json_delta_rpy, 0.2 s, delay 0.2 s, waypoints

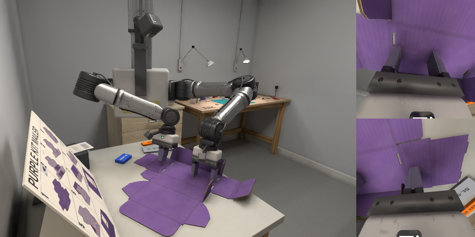R 452 114 32, 22 -15 -96, -58 -81 0, 0. L 568 263 18, 16 -12 -98, -58 -82 0, 62. Base. Camera 1232 89 437, -95 10 -29, 9 99 4

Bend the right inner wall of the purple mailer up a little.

{"right": {"position": {"x": -47.2, "y": -76.0, "z": 0.0}, "rotation": {"roll": 6.6, "pitch": 9.6, "yaw": 0.6}}, "left": {"position": {"x": -0.8, "y": -0.1, "z": -11.7}, "rotation": {"roll": 0.0, "pitch": -0.2, "yaw": 0.0}}, "base": {"forward": 0.2, "left": 0.1, "turn_left": 0.0}}
